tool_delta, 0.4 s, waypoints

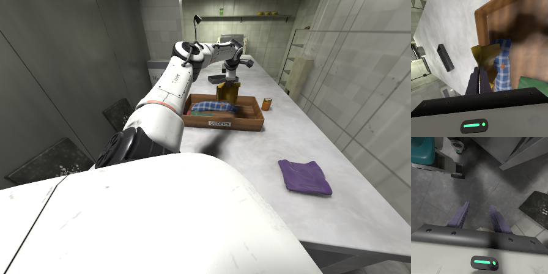R 323 313 -271, 0 100 0, 95 0 31, 61. L 141 256 854, 9 73 68, -9 68 -72, 4. Base. Head 72 38. Camera 443, 0 62 79, 100 0 0

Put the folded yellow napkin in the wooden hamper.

R500500500500500500499 L500659499449500500501 B500500500
